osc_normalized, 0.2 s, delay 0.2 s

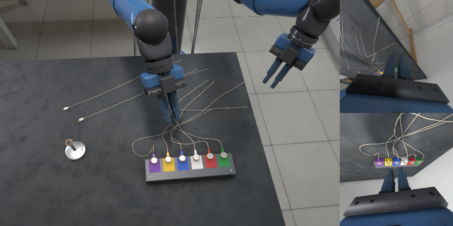R 608 31 111, 58 28 -77, -42 91 1, 14. L 476 306 114, 34 -26 -91, 59 81 -1, 14. Camera 916 14 691, -48 2 -88, -5 100 5

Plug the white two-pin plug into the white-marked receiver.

done
